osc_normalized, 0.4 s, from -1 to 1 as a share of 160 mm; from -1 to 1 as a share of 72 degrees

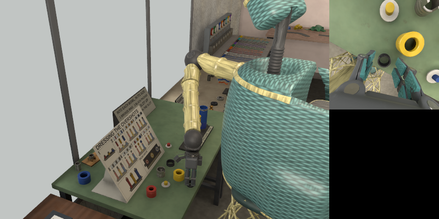R 354 4 47, 1 0 -100, 46 -89 0, 56. Base. Camera -237 1031 1064, 52 -71 -47, -81 -59 0

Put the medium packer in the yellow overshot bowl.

[-0.003, -0.009, -0.094, 0.000, 0.000, 0.000, 0.01, 0.000, 0.000, 0.000]
